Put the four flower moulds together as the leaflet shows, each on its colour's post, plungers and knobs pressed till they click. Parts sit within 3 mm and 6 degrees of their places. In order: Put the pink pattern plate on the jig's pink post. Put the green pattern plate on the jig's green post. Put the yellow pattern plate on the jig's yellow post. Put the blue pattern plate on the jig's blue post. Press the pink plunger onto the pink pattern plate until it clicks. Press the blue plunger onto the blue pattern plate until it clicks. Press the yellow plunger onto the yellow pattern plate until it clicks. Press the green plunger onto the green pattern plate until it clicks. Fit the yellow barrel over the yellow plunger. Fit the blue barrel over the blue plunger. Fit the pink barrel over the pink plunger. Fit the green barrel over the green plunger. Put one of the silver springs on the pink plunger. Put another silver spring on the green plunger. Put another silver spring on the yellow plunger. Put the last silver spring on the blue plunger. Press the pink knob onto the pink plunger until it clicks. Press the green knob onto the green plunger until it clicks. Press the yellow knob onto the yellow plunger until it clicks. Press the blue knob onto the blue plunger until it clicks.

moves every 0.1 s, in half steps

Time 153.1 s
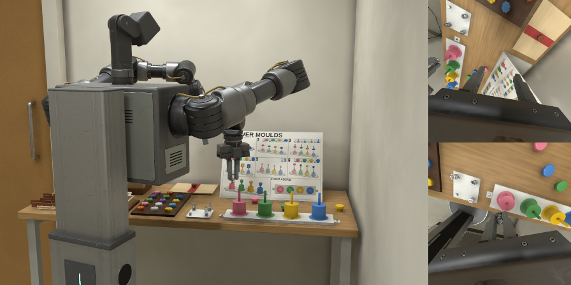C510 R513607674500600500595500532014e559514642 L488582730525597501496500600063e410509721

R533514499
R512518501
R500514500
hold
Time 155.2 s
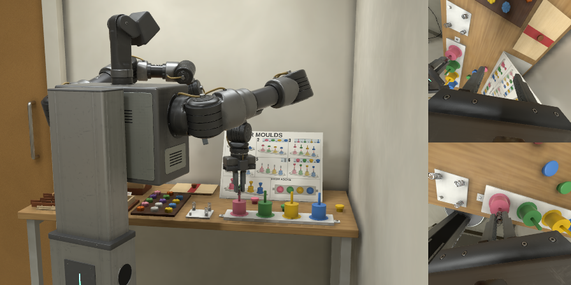C510 R518620675500600499595500532014e561522642 L487582730525597501496500600063e410509721

R500538500
R500524500
R500516500
R500506500
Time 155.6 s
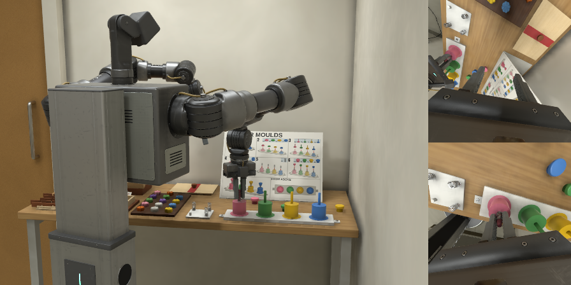C510 R518624675500600500595500532014e561527643 L487582730525597501496500600063e410509721

hold
hold
R500502500500500500514
hold
hold
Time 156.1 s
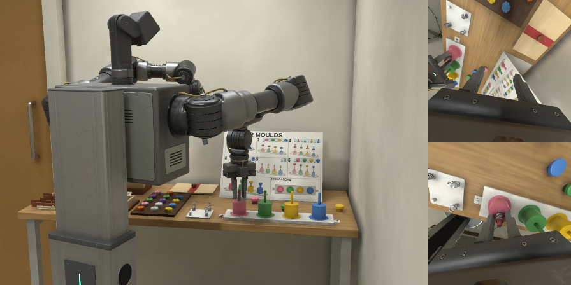C510 R518625675500600500595500532028e561527643 L487582730525597501496500600063e410509721

hold
hold
hold
R500470500500500500503 L502472502
R498442502 L506446511
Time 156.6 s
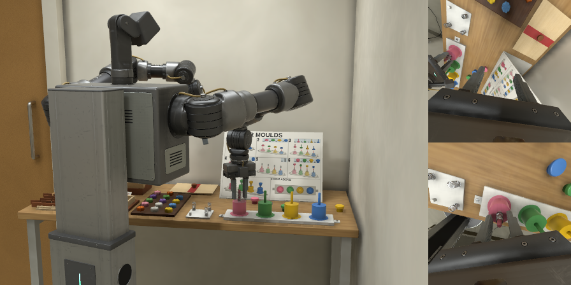C510 R518624675500600500595500532031e561526643 L488581730524597501496500600063e410508721

R491410504502500500500e495430487 L519432535
R476402505e485424493 L529444557498500500500e548464457
R449410518e464430517 L533466566e559478455
R422434528e444450543 L527484557
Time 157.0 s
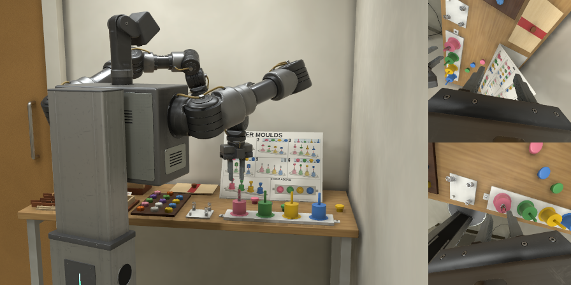C510 R516608676500600501595500532031e558513642 L491571738525597500496501600063e418501714

R402460538e427468562 L515498534
R391482540e417484570
R389504540
R392522536
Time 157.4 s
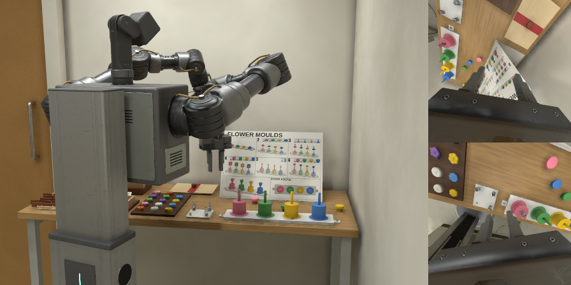C510 R494601684500600500595499532031e543509655 L494570744525597500496501600063e422502711

R409548534 L500500500
R424570529
R446586521
R467586511
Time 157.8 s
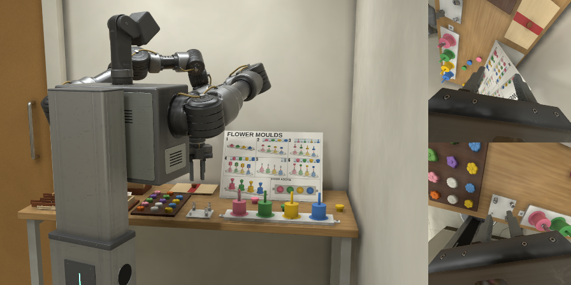C510 R480611689500600500595500532031e529518666 L494570744525597500496501600063e422502711

R483578504
R493564503
R498546502
R500532500
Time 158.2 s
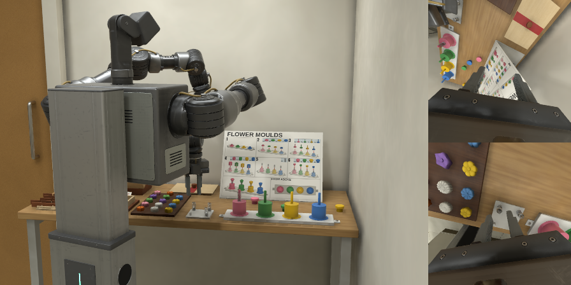C510 R476626690500600500595500532031e526529670 L494570744525597500496501600063e422502711

R500516500
hold
hold
hold
hold
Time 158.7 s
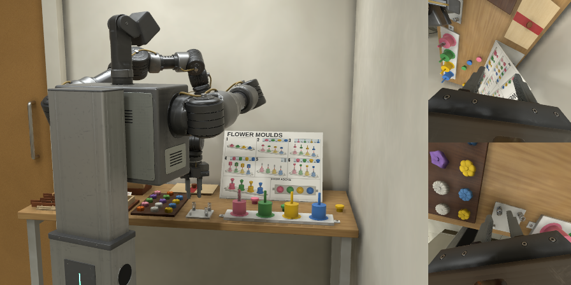C510 R476628690500600500595500532031e526531670 L494570744525597500496501600063e422502711

R498520498e495508503
R498542498
R498548498
R500538500500500500479
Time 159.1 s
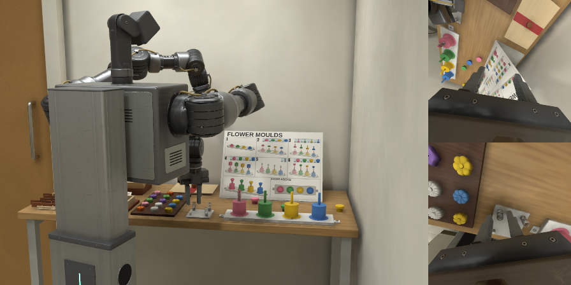C510 R476635690500600500595500532031e525534670 L494570744525597500496501600063e422502711

R500524500
R500514498
hold
R500502500
hold
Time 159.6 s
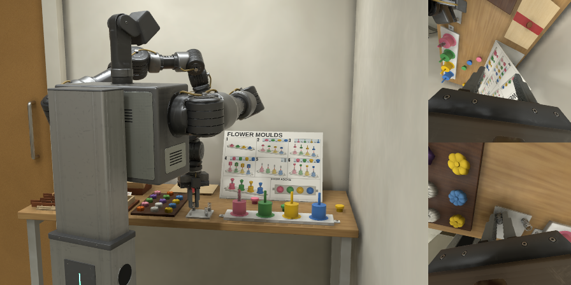C510 R476638690500600500595500532014e524537671 L494570744525597500496501600063e422502711

hold
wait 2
R500472500
R500438498500500502500
R509406498
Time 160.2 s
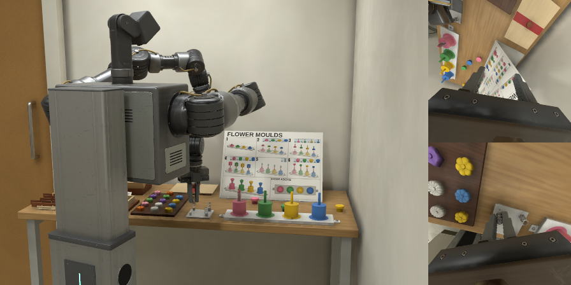C510 R476630690500600500595500532014e525533670 L494570744525597500496501600063e422502711

R522396491
R547398483
R568414478
R590434472e574442440
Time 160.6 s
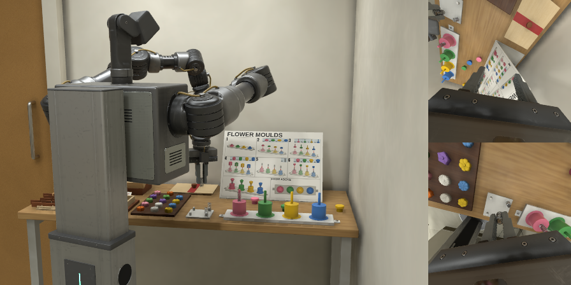C510 R486612687499600501595500532014e535519664 L494570744525597500496501600063e422502711

R601454468498500500500e580456433
R610472466e583474428
R612486465e583488426
R614494465
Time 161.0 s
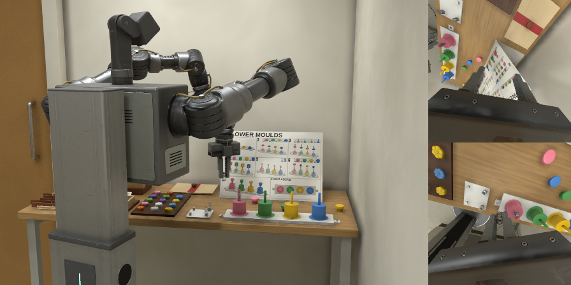C510 R507607680499600500595501532014e551513650 L494570744525597500496501600063e422502711

R612498465
R610502464
R606502465
R597502470
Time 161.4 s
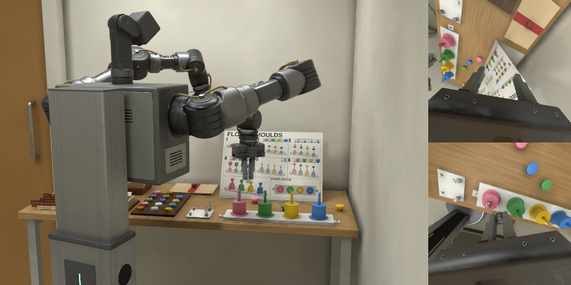C510 R529607674499600500595501532014e565514634 L494570744525597500496501600063e422502711

R585502475e538502437
R568506480e527502453
R552508485
R528512492
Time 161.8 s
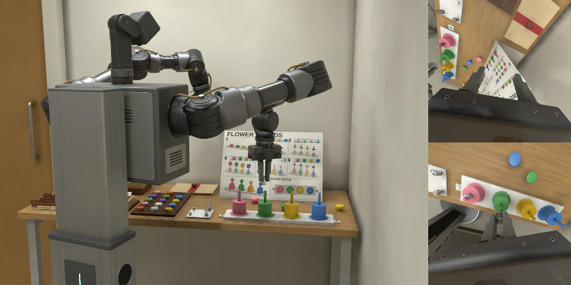C510 R541608670499600500595501532014e571515624 L494570744525597500496501600063e422502711

R511516496
R500514500
hold
hold
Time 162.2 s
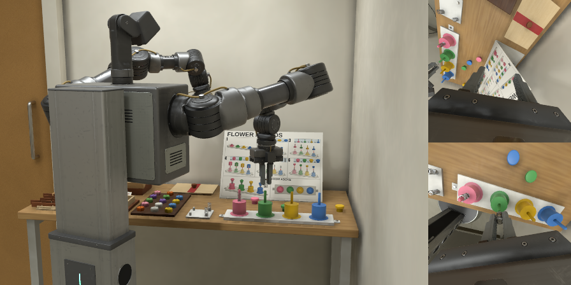C510 R542610670500600500595501532014e572517623 L494570744525597500496501600063e422502711

hold
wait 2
R498508500
R498516500
R498518500
